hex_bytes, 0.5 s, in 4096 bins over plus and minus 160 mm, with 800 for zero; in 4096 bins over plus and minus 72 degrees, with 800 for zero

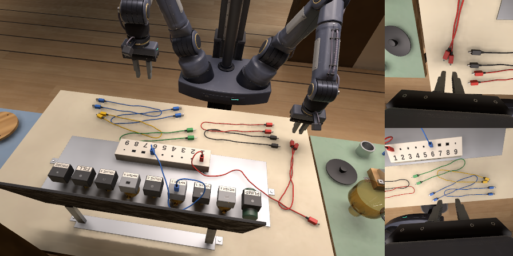R -156 543 724, 0 100 0, -99 0 14, 31. L 437 728 636, 3 99 11, -98 0 21, 15. Base. Camera 797, 2 75 66, 100 -3 0

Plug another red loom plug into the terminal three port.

800800800800800800B8381480E83780081B80EDD7800800800
